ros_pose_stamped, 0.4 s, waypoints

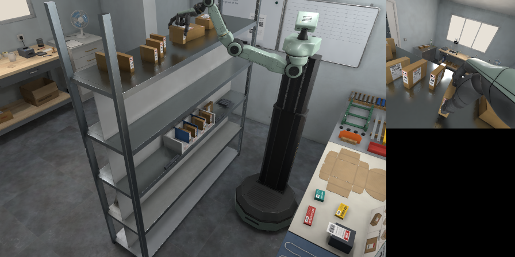R 424 -688 890, 39 -10 -92, 14 -98 17, 65, tips 13 10 152, 27 50 77, 5 139 148, -13 45 71. Base. Camera 1884 481 1440, -66 -47 -58, -59 81 1
pose: {position: {x: 0.4238, y: -0.6880, z: 0.8900}, orientation: {x: 0.975, y: 0.087, z: 0.194, w: 0.071}}
gripper: {position: 0.0653}
thumb: {thumb_x: 0.0131, thumb_y: 0.0103, thumb_z: 0.1516}
index: {index_x: 0.0275, index_y: 0.0505, index_z: 0.0771}
middle: {middle_x: 0.0049, middle_y: 0.1389, middle_z: 0.1478}
ring: {ring_x: -0.0133, ring_y: 0.0450, ring_z: 0.0705}
base: {forward: 0.0000, left: 0.0000, turn_left: 0.000}

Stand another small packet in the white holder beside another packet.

pose: {position: {x: 0.4171, y: -0.5862, z: 0.9279}, orientation: {x: 0.929, y: 0.227, z: 0.193, w: 0.222}}
gripper: {position: 0.0504}
thumb: {thumb_x: 0.0129, thumb_y: 0.0211, thumb_z: 0.1521}
index: {index_x: 0.0271, index_y: 0.0497, index_z: 0.0777}
middle: {middle_x: 0.0049, middle_y: 0.1290, middle_z: 0.1501}
ring: {ring_x: -0.0133, ring_y: 0.0454, ring_z: 0.0711}
base: {forward: -0.0002, left: 0.0000, turn_left: 0.000}
